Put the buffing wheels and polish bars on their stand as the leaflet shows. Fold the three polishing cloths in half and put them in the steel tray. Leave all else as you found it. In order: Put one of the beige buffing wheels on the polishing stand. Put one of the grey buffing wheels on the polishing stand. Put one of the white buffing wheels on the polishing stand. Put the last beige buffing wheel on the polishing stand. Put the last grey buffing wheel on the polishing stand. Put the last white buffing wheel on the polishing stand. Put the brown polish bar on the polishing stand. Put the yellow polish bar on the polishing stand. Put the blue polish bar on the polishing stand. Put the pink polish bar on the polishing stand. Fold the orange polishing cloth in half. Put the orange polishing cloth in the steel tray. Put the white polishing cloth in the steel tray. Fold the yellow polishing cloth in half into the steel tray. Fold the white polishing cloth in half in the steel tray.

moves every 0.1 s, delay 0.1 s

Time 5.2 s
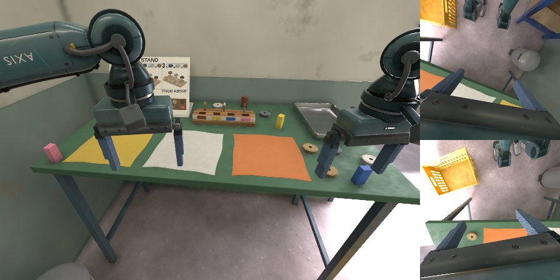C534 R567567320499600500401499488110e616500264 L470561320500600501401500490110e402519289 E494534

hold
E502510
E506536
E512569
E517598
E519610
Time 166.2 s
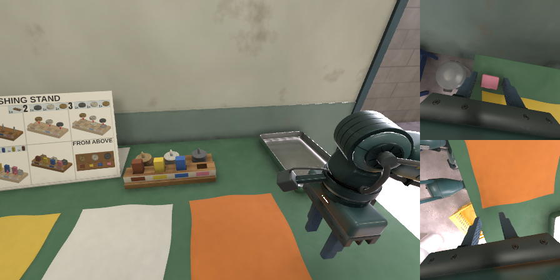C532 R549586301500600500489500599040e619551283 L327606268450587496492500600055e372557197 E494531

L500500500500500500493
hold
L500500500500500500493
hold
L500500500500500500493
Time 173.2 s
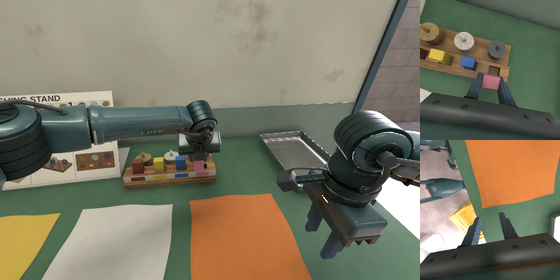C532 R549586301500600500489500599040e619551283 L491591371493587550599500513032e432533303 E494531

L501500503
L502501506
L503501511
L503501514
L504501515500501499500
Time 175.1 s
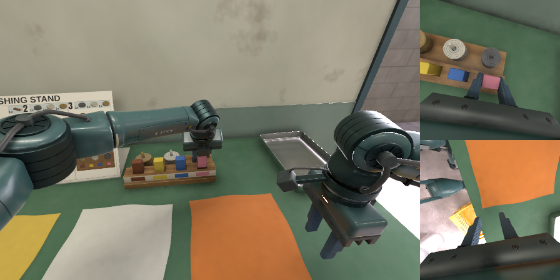C532 R549586301500600500489500599040e619551283 L493594380495587550599499512032e439537304 E494531

L500504500
L500504500
L500504500
L500504500
L500504500
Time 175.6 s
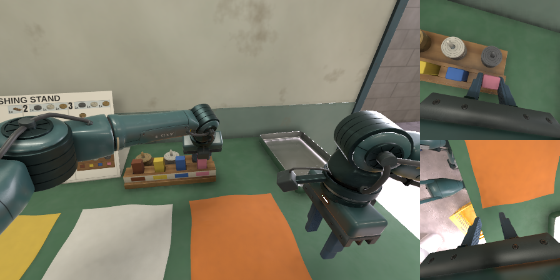C532 R549586301500600500489500599040e619551283 L493596380495587549599499512032e440539304 E494531

L500504500
L500504500
L500504500
L500504500
L500504500
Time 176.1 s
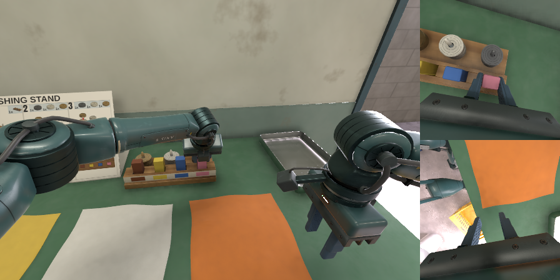C532 R549586301500600500489500599040e619551283 L493599380495587549599499512032e440540304 E494531

L500503500
L500502500
L500501500
hold
hold
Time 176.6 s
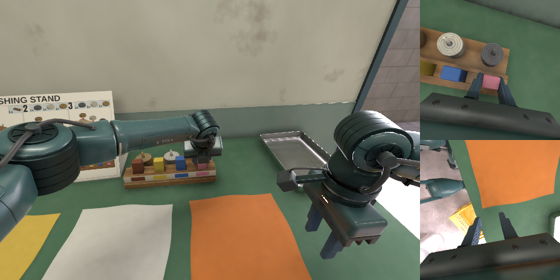C532 R549586301500600500489500599040e619551283 L493600380495587549599499512032e440540304 E494531

L500500500500500500517
hold
hold
hold
hold
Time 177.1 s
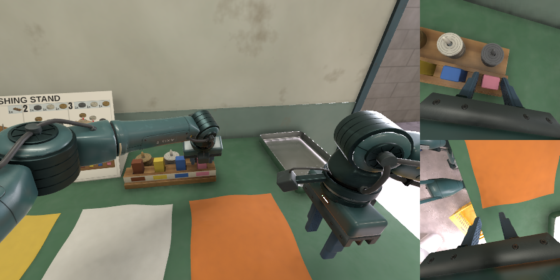C532 R549586301500600500489500599040e619551283 L493600380495587549599499512049e440540304 E494531

hold
L500491500
L500481499
L499474495499502500500
L498473489498505500497
L496481481496510501500
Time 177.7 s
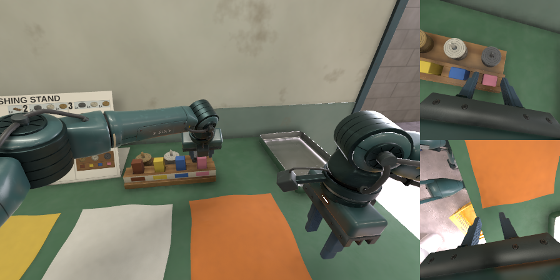C532 R549586301500600500489500599040e619551283 L493591378496587549600499509048e437535303 E494531

L495490474495514501500
L495496469494516500500
L496497468493516501500
L498500468494516502500
L501503468495516503500e484495495
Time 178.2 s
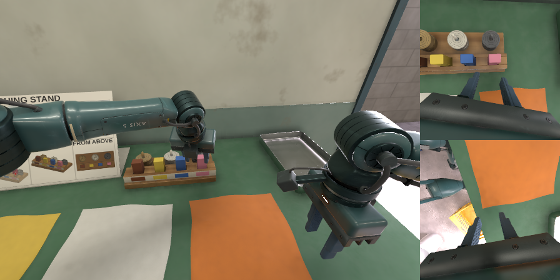C532 R549586301500600500489500599040e619551283 L491587362506592540598501482046e423532301 E494531

L501506468495517504500
L502506469495516504500
L502506469496516504500
L502506468496516504500
L501506468496517504500
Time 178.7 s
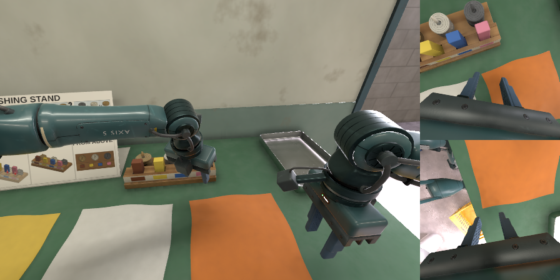C532 R549586301500600500489500599040e619551283 L491590346510595530588506453046e417530299 E494531

L502506468495517504500
L502506469495516504500
L502506469496516504500
L501506469496516504500
R500501500 L501506468495516504500
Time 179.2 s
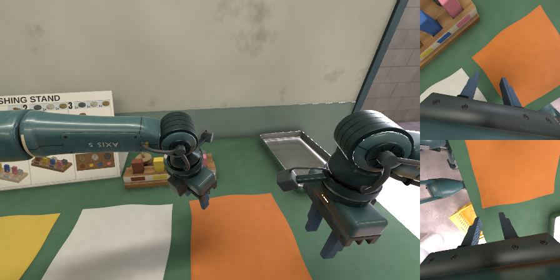C532 R549586301500600500489500599040e619551283 L492594329510597520570508429046e414531298 E494531

R500504500 L501506468495516504500
R500509499 L501505469496516504500e502497500
R500514499 L501505469496516504500
R501518499500500500503 L501505469496516504500
R501520500 L501506468496516504500
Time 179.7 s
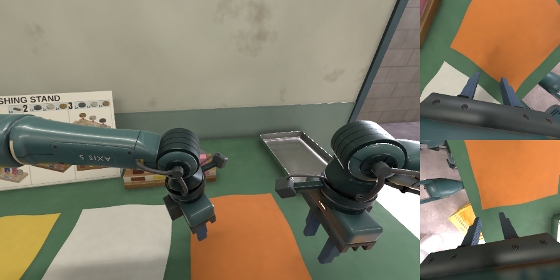C532 R549592300500600500489500599040e620553282 L493597312507599510545506411046e415530298 E494531

R500520500500500500503 L501506468496516504500
R500520499 L501506468495517504500
R500520499 L501506470495516504500
R500520500 L500510473496514504500
R501519500 L500516478497511503500
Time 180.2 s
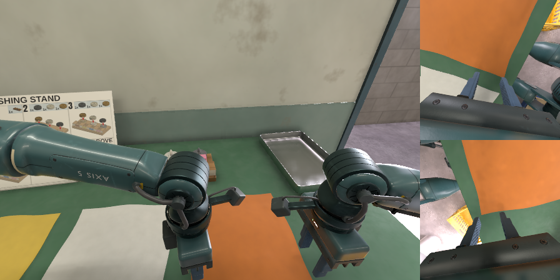C532 R549602300500600500489500599043e620556280 L493600296501600502517502402046e418532299 E494531

R501516500 L500520487498507502500
R500511499 L500519495
R500506499 L500512499
R500502500
hold
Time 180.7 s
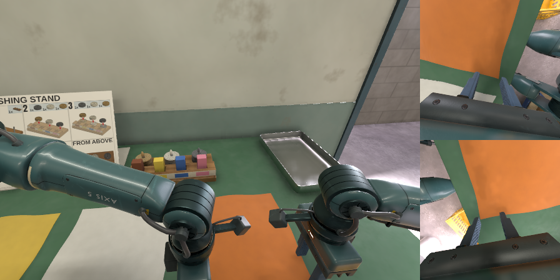C532 R549608300500600500489500599043e621558279 L493608293500600500511500401046e420536300 E494531

hold
R500502500 L501502501
R500505500 L501505502
R500509500 L501508502
R499512501 L501510503
R499513501 L501512503
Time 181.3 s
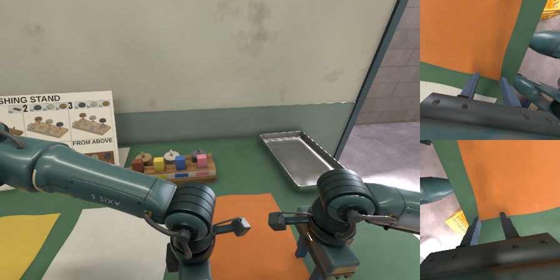C532 R549611300500600500489500599043e621559279 L493611294500600500511500401046e421538301 E494531

R499512501e499501501 L501512502e502503502
R500510500 L500509502
R500506501 L500506502
R500504500
hold
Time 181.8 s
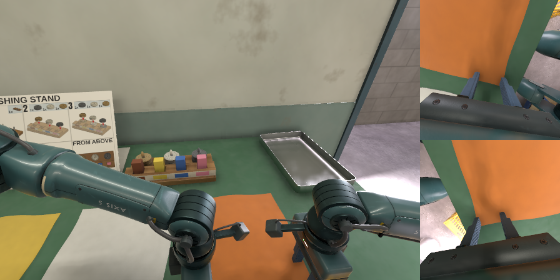C532 R548616300500600500489500599043e621560279 L494615295500600500511500401046e421539301 E494531

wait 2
L500501500
R500501500 L500502500
R500502500 L500503500
R500503500 L500503500500500499497
R500504500
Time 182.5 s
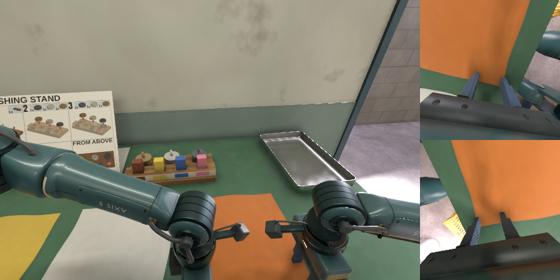C532 R548616300500600500489500599043e621560279 L494615295500600500511500401045e421540301 E494531

L500503500500500500500
R500503500
hold
R500502500500500499497 L500503500500500500496
hold
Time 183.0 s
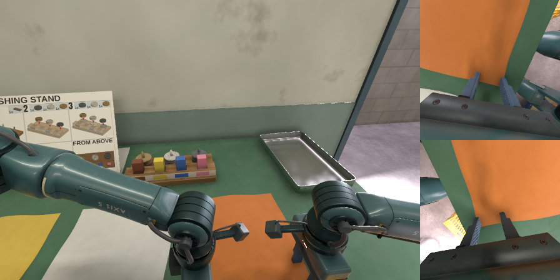C532 R548616300500600500489500599043e620561279 L494615295500600501511500401041e421540301 E494531

hold
R500503500
R500503500500500500494 L500503500499500500494
hold
hold
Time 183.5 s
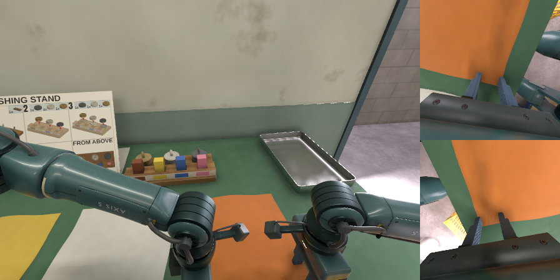C532 R548616300501600500489500599036e620561279 L494615295500600500511500401035e421540301 E494531

hold
R500502501500500500493 L500502500500500500494
hold
L500503500
R501503501
R501503500500500500495 L500503500500500500495
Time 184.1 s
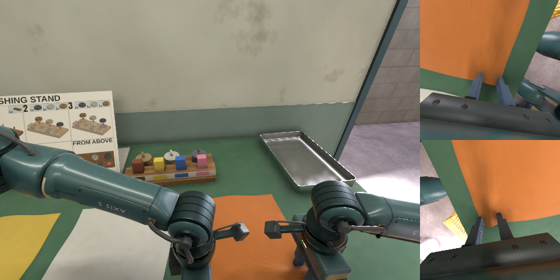C532 R548616300500600500489500599030e620561279 L494615295501600500511500401030e421540301 E494531

hold
hold
hold
R500503501500500500494 L500503500499500500493
hold
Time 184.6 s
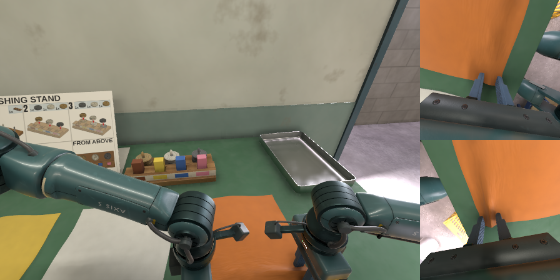C532 R548616300500600500488500599021e620561279 L494615295501600500511500401020e421540301 E494531

hold
hold
R500502500500500500494 L499503500500500501494
hold
R501503500
hold
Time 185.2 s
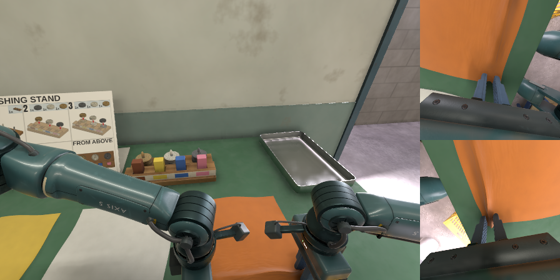C532 R548616300500600500488500599015e620561279 L494615295500600500511500401015e421540301 E494531

R501503501500500500495 L500503500500500500495
hold
hold
hold
R500503500500500499496 L499503500500500500496
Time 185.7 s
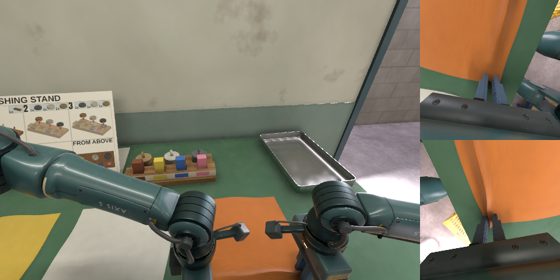C532 R548616300500600500488500599011e621560279 L494615295500600501511500401011e421540301 E494531

hold
hold
hold
L500503500499500500495
hold
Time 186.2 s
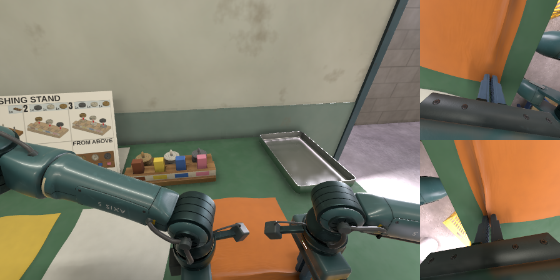C532 R548616300500600500488500599006e620561279 L494615295501600500511500401000e421540301 E494531

hold
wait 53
L500498501
L499496501500500501540
L500497504500500500540
L502499505500500500540
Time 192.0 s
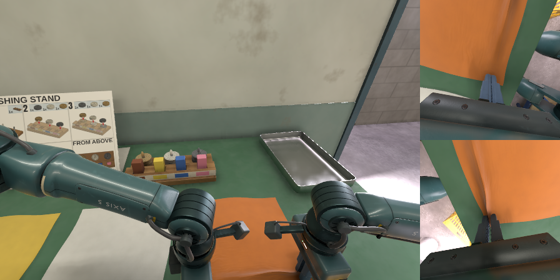C532 R548616300500600500488500599006e620561279 L494614295500600500511500401009e421539301 E494531

L502500504500500500536
L501500502
hold
hold
hold
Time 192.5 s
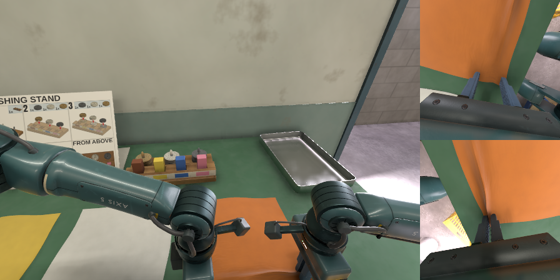C532 R548616300500600500488500599006e620561279 L494614296500600500511500401045e421539301 E494531

hold
hold
L500501500
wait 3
L501502500
L501505500
L500506500
L500505500
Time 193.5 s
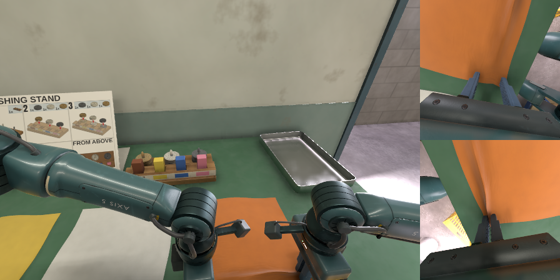C532 R548616300501600500488500599006e620561279 L495615296500600500511500401045e422540301 E494531

L500506500
L500505500
L500504500
hold
hold
L500503500
hold
hold
L500503500500500500495
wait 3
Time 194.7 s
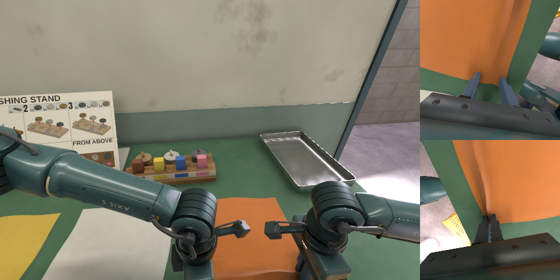C532 R548616300500600500488500599006e620561279 L495615297500600501511501401041e422540301 E494531

L500504500500500500495
hold
L499503500
hold
L500503500499500500494
hold
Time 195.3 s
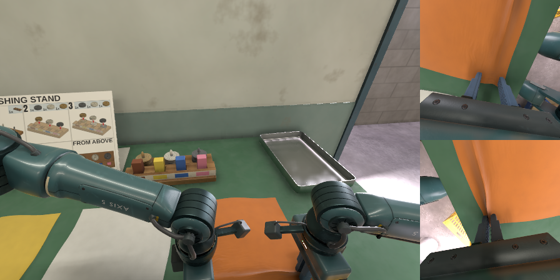C532 R548616300500600500488500599006e620561279 L495615296501600501511500401033e422540301 E494531

hold
L500504500
L499504500500500500495
L499503500
hold
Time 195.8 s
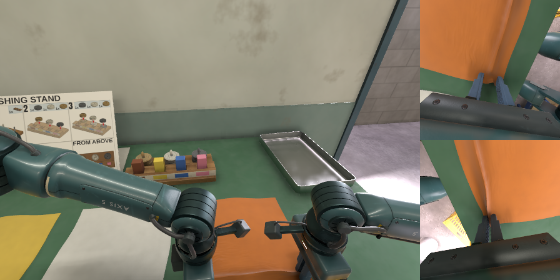C532 R548616300500600500488500599006e620561279 L495615296501600500511500401028e422540301 E494531

hold
L500504500500500501495
hold
hold
L499503500
L499503500500500500494
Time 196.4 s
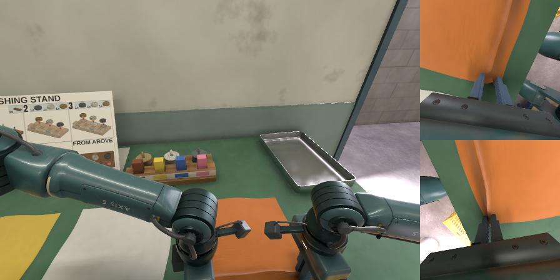C532 R548616300501600500488500599006e620561279 L495615296500600501511501401024e422540301 E494531

hold
hold
hold
L500503501500500500495
hold
hold
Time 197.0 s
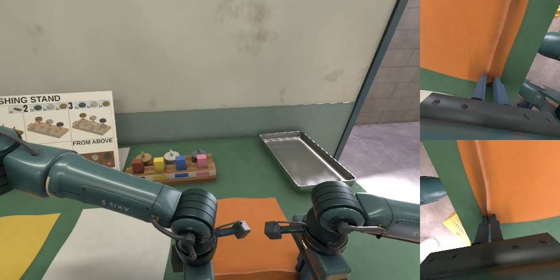C532 R548616300501600500488500599006e620561279 L495615296500600500511500401015e422540301 E494531

hold
L499504501500500500492
L499503501500500500492
hold
hold
hold
L499504501
hold
L499503501
hold
hold
hold
hold
hold
hold
hold
L499504501
hold
hold
L499503501
hold
hold
hold
hold
hold
hold
hold
hold
L499504501
hold
L499503501
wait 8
L499504500
hold
hold
L499503501
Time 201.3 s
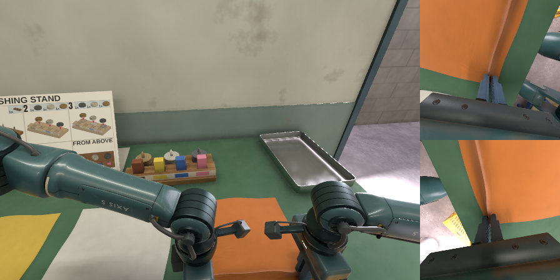C532 R548616300500600500488500599006e620561279 L495615296501600501511501401006e422540301 E494531

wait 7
L499504500
hold
hold
L499503501
hold
hold
hold
R500501501499501500500 L499500501499499501500
R500497501498501500500 L499497501498499501500
R500491502497500500495 L500492502497500500495
R500487503496500500500 L500487503497500500500
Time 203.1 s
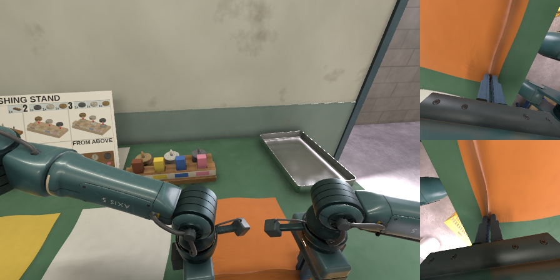C532 R548614300500600498489502599003e620560280 L494614297500600498512498401003e421539301 E494531

R500486505496501500500 L500486504496500500500
R500486506497501500500 L499486506496500500500
R499487507497500500500 L499487507497500500500
R499488508497500500500 L499488507497500500500
R499489509496500499500 L499489508497500500500
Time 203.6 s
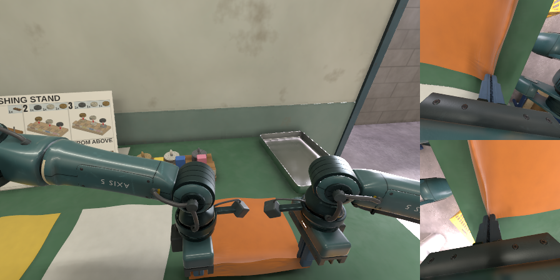C532 R548607304500600492489508599003e618558283 L494607300500600492512492401003e420537300 E494531

R499489510497500499500 L499489510497500499500
R499490510497500500500 L499491510497500499500
R499491511497500500500 L499492511497500500500
R500492512497500500500 L499492511497500500500
R499493513497500500500 L499492512497500500500
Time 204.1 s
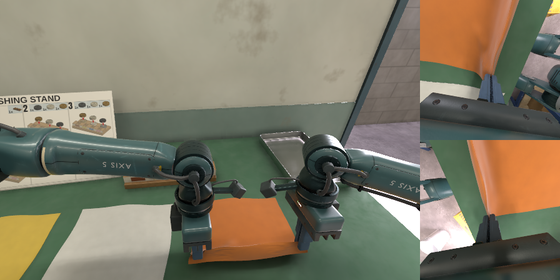C532 R548602309501599486489514598003e615557287 L494601305501599486512486402003e419536300 E494531

R499493513497500499500 L499493513497500500500
R499494513497500499500 L499495513497500500500
R499496513 L498496513497500499500
R499496514498500500500e494493508 L498496513497500499500
R499497515497500500500e494489509 L498497513498500500500
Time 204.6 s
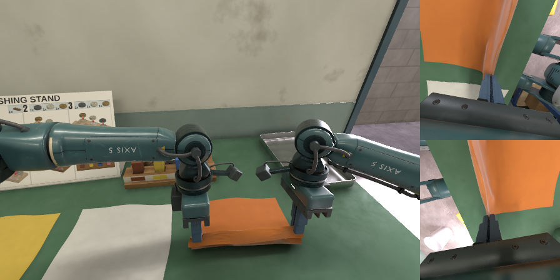C532 R547599317502598481489519598003e611556292 L493598312502598481511481403003e420537300 E494531

R499498515497500500500e493491509 L499498513497500500500
R499499514497500500500e492492509 L499499514497500500500
R500499514497500499500e492491509 L498500514497500500500
R500500514497500499500e491494509 L498501514498500500500
R499502514498500500500e491499508 L498501514497500500500
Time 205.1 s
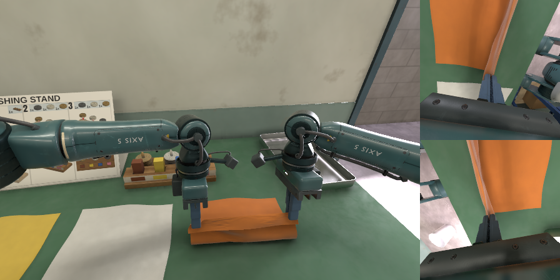C532 R547598324503597475490525596003e607552296 L492598319502597476511476404003e422538301 E494531

R499503514498500500500e491497508 L498502514497500500500
R499503514497500500500e492491508 L498504513497500499500
R500503514497500499500 L498505513497500500500
R500505513497500499500 L499505512497500500500
R500505511 L499504510498500500500
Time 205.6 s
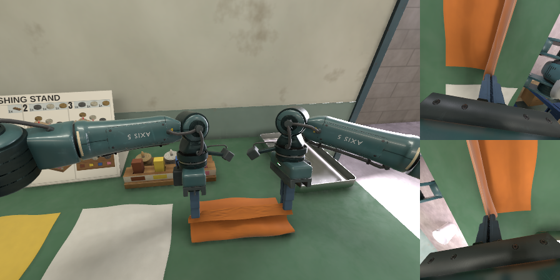C532 R546600332503595470490530595003e602550301 L491599326503595470511470405003e426540302 E494531

R500504507499500500500 L498504507
R500502504 L499502504
hold
hold
hold
L499500500499500500500
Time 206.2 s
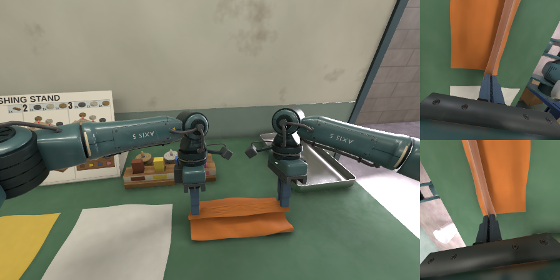C532 R546601334503595469490531595003e601550302 L491600328503595470511470405003e427541303 E494531

R500500500499500500500 L499501501
R500502502498500499500 L500503503498500500500
R501504505496499499500 L500505506497500500500
R501506507495499499500e490498507 L500506508495500500500
R500507508494500499500e489497507 L500507509495500499500
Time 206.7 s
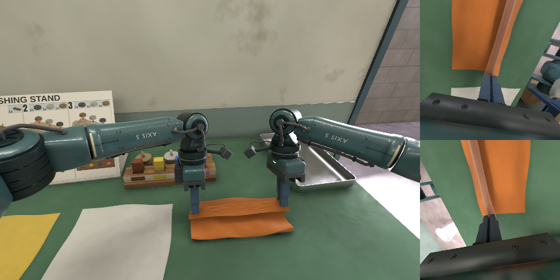C532 R546603335504593465489536593003e598550303 L491602331503594465511465407003e430543303 E494531

R500507509494500499500e487497508 L501507510495500499500
R500507509495500499500e487498508 L501507510494500499500
R501507509495500499500e487499507 L501507510494500500500
R500508508495500500500e486500508 L500508509495500500500
R500509507495500500500e487499507 L500509509496500499500
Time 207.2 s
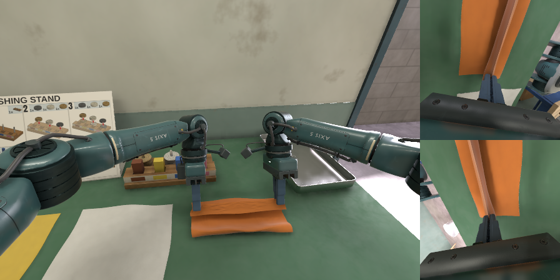C532 R546607340505589455490545589003e591550308 L491606336505590456511455411003e440548304 E494531

R500509506496500499500e487500507 L500510508496500499500
R500509506497499499500 L500510507496500500500
R500509505498499500500 L500509506497500500500
R500507504498500500500 L500508504
R500504503 L500505502499500500500
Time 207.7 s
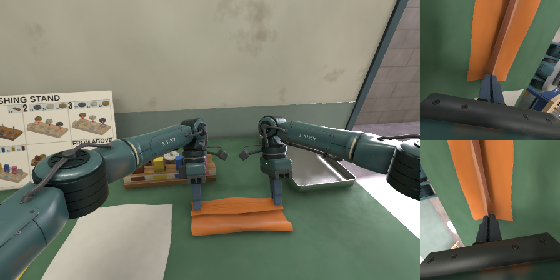C532 R546611343506587450490550586003e586551310 L491611339506587450510450414003e449552303 E494531

R499502501
hold
hold
hold
hold
R500500500500500500522 L500500500500500500522
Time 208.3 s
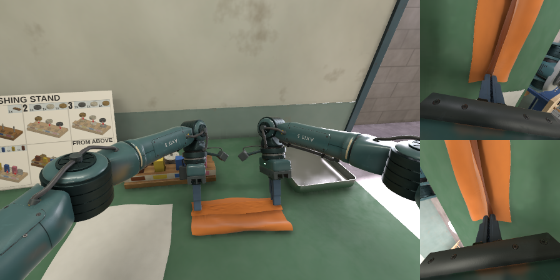C532 R545612343506586450490550586003e585551310 L492611339506586450510450414003e450553303 E494531

hold
hold
hold
hold
hold
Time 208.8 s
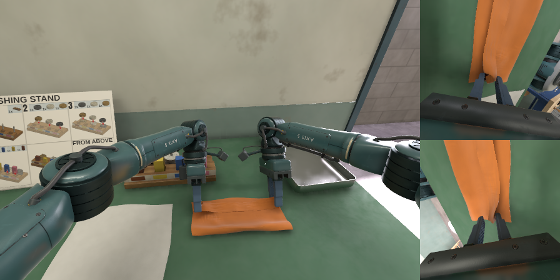C532 R545612343506586450490550586025e585551310 L492611339506586450510450414025e450553303 E494531

L500500500
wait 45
R500497502502500500500 L499497503503501500500
R500493505505500501500 L499493506506501501500
R499488507509500501500 L499488508509500501500
R499485508512500502500 L500485508512500501500
R499483507514500502500 L499483506513500501500
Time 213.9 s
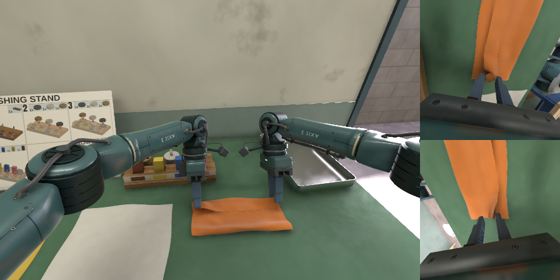C532 R545607346505592461489540591025e589548309 L491607342504592461510461409025e444548304 E494531

R500482503513500501500 L500482503513500501500
R500481501513500501500 L500481502513500501500
R500482501512500502500 L500482501512500501500
R500485501510500501500 L500485500510500501500
R500490500507500501500 L500490500507500501500
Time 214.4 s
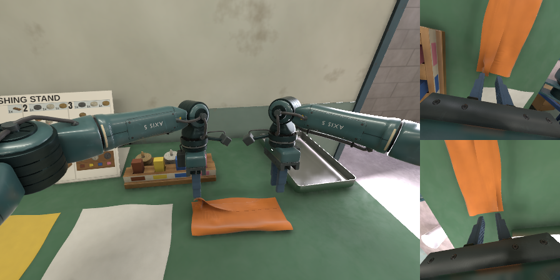C532 R545598347502598482489518598025e598543304 L491598343502598483511482402025e433538303 E494531

R500495500504500501500 L500495500504500500500
hold
L500500500500500500500
hold
R499500500500501500497 L499499499
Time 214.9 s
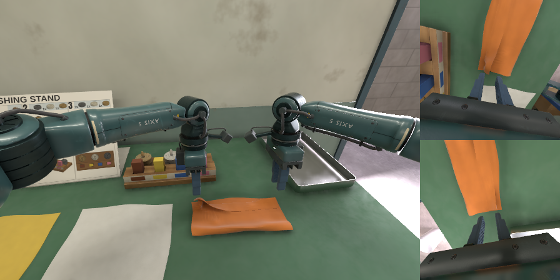C532 R545597347501599486488514598025e599542303 L491596343502599486511486402025e432537303 E494531

R497499499502504499500 L493497495502500501500
R494499498504507499495 L485494491505500501500
R490499496506511499500 L476492485508500501500e465484491
R488499495507514499494 L469490480509500501503
R487498494508515499500 L466492475507500501500
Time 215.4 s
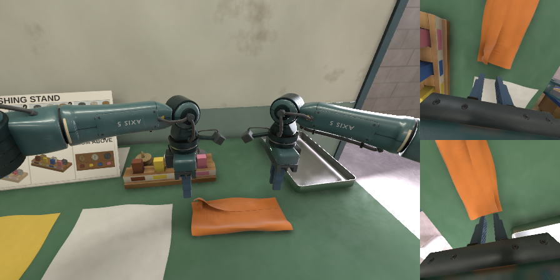C532 R541596345501600493504507600011e600542303 L482593337500600497511497401025e418531299 E494531

R487498494508515499497 L466495474503500500504
R487498495508516499500 L465498474
R487498495508516498495 L464500473
R486498495508515498500 L465501473
R485499495508516499500 L465501472500500501505
